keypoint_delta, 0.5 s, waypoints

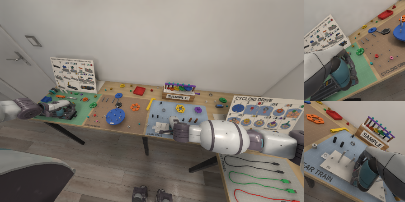R 141 702 323, 0 100 0, 14 0 99, 1, tips 24 43 133, 27 72 135, 9 56 78. L -589 628 405, -1 100 0, -13 0 -99, 0, tips 24 -43 133, 27 -71 135, 9 -56 79. Base. Head 9 50. Camera 711, 0 76 65, 100 0 0

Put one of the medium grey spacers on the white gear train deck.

R500494500499499491501500510t500492500i499508500m500499504 L566458492501500500501500500t501494498i501506497m500500500 B500500500
